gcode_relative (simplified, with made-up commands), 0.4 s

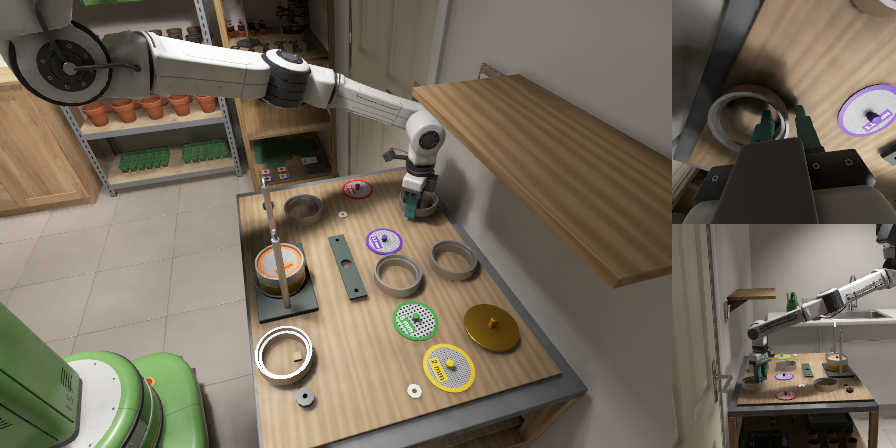R 952 -61 38, 0 0 -100, -80 -60 0, 32. Base. Camera 467 -651 658, 30 68 -67, 91 -42 -2

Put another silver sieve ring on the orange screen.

G91 G1 X-0.4 Y0.6 Z-3.1
